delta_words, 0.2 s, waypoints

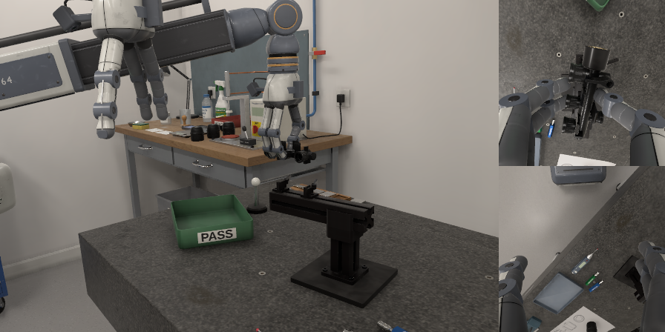R -144 53 501, 0 100 0, 12 0 99, 126, tips 0 -75 146, 12 74 147, -12 74 147. L 62 163 796, 0 100 0, 66 0 76, 25, tips 0 22 145, 12 -21 146, -12 -21 146. Camera 404, -1 24 97, 100 4 0

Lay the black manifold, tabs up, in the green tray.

R tipaway 0 L left 6 away 6 ccw 1 close 15t500482493i500515495m500513496
